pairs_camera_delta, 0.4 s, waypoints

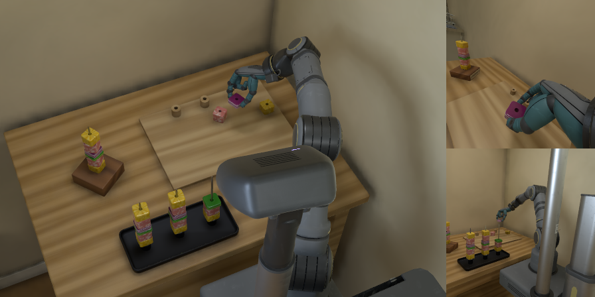R 35 -125 1640, -36 81 46, -72 -56 42, 18, tips 13 17 104, 13 59 105, 6 37 53. Base. Camera 1368, 2 -62 -79

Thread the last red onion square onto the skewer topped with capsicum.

position x=-28 y=+69 z=-113 rotation rx=+0.1 ry=-22.1 rz=-28.3 grip=-16 thumb thumb_x=+1 thumb_y=+8 thumb_z=-1 index index_x=+1 index_y=-8 index_z=-1 middle middle_x=+0 middle_y=+0 middle_z=+0 | base forward=+0 left=+0 turn_left=+0.0
